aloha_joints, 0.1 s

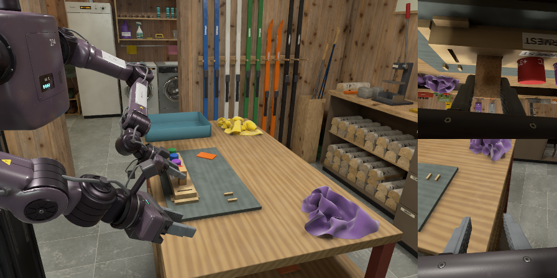R joints 7 94 -46 120 2 -3 -106, 485 -292 1033, 71 42 -57, 50 -86 -1, 45. L joints 63 35 -109 112 -29 -85 140, 466 102 945, 78 18 -61, -21 98 2, 34. Torso joints 857. Base. Camera 505 -786 1414, 6 93 -36, 100 -6 1
[1.093, 0.606, -1.896, 1.959, -0.505, -1.490, 2.448, 0.31, 0.115, 1.643, -0.799, 2.100, 0.027, -0.050, -1.849, 0.41, 0.857, 0.000, 0.000, 0.000]

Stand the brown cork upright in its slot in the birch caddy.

[1.130, 0.594, -1.952, 1.961, -0.484, -1.485, 2.485, 0.00, 0.115, 1.645, -0.800, 2.101, 0.029, -0.050, -1.848, 0.41, 0.857, 0.000, 0.000, 0.000]
